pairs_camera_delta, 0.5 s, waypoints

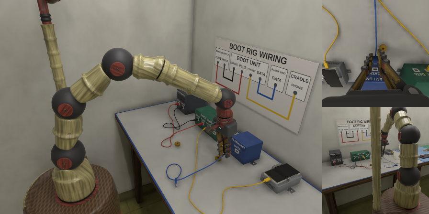R 287 202 1012, 16 84 52, -49 -39 78, 15. Base. Camera 1529, -2 -89 -45

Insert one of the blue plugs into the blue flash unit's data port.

position x=+22 y=+2 z=+16 rotation rx=+0.2 ry=+0.1 rz=-0.2 grip=-8
